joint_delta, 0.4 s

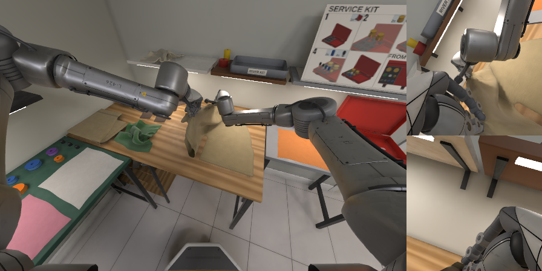R joints 78 34 -98 70 9 -49 131, 894 -83 146, 54 20 -82, 83 -33 46, 0, tips 17 39 133, 25 50 134, 7 50 134, -11 51 132. L joints 101 53 -97 126 52 -63 65, 620 58 257, 19 25 -95, -80 60 0, 0, tips 19 -52 133, 28 -64 135, 5 -60 136, -11 -57 132. Torso joints 691. Base. Head 0 45. Camera 138 1 612, 70 0 -71, 0 -100 0

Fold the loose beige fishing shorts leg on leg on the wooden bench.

R483518509490481537510500t505541478i493478488m498489493r500500500 L482450479489449476539500t505463476i494521490m501515493 B500500500 E500501
